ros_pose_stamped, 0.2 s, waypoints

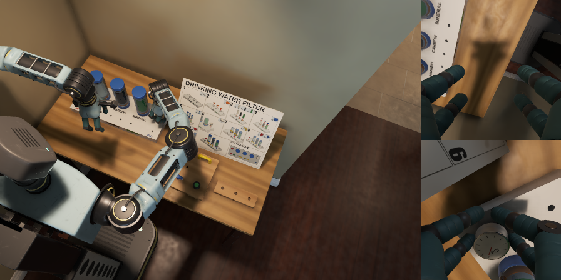R 560 -98 60, 0 0 -100, -91 42 0, 6, tips 19 -14 128, 19 8 126, -19 27 131, -19 -26 131. L 341 32 311, 0 0 -100, -94 -33 0, 56, tips 19 36 130, 19 -36 131, -19 -36 131, -19 36 131. Base. Camera -35 -456 1322, 41 9 -91, 36 -93 8
right_pose: {position: {x: 0.5602, y: -0.0982, z: 0.0602}, orientation: {x: -0.539, y: 0.842, z: 0.000, w: 0.001}}
right_gripper: {position: 0.0058}
right_thumb: {thumb_x: 0.0186, thumb_y: -0.0143, thumb_z: 0.1279}
right_index: {index_x: 0.0186, index_y: 0.0077, index_z: 0.1257}
right_middle: {middle_x: -0.0186, middle_y: 0.0267, middle_z: 0.1312}
right_ring: {ring_x: -0.0186, ring_y: -0.0260, ring_z: 0.1313}
left_pose: {position: {x: 0.3410, y: 0.0315, z: 0.3109}, orientation: {x: 0.815, y: -0.580, z: 0.002, w: 0.002}}
left_gripper: {position: 0.0557}
left_thumb: {thumb_x: 0.0191, thumb_y: 0.0360, thumb_z: 0.1304}
left_index: {index_x: 0.0186, index_y: -0.0359, index_z: 0.1306}
left_middle: {middle_x: -0.0186, middle_y: -0.0358, middle_z: 0.1308}
left_ring: {ring_x: -0.0186, ring_y: 0.0356, ring_z: 0.1310}
base: {forward: 0.0000, left: 0.0000, turn_left: 0.000}

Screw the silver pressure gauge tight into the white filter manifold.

right_pose: {position: {x: 0.5531, y: -0.0921, z: 0.0601}, orientation: {x: -0.325, y: 0.946, z: 0.000, w: 0.000}}
right_gripper: {position: 0.0304}
right_thumb: {thumb_x: 0.0186, thumb_y: -0.0236, thumb_z: 0.1311}
right_index: {index_x: 0.0186, index_y: 0.0234, index_z: 0.1314}
right_middle: {middle_x: -0.0186, middle_y: 0.0229, middle_z: 0.1310}
right_ring: {ring_x: -0.0186, ring_y: -0.0230, ring_z: 0.1312}
left_pose: {position: {x: 0.3413, y: 0.0317, z: 0.3108}, orientation: {x: 0.815, y: -0.580, z: 0.002, w: 0.001}}
left_gripper: {position: 0.0560}
left_thumb: {thumb_x: 0.0187, thumb_y: 0.0366, thumb_z: 0.1303}
left_index: {index_x: 0.0186, index_y: -0.0366, index_z: 0.1306}
left_middle: {middle_x: -0.0186, middle_y: -0.0360, middle_z: 0.1308}
left_ring: {ring_x: -0.0186, ring_y: 0.0355, ring_z: 0.1310}
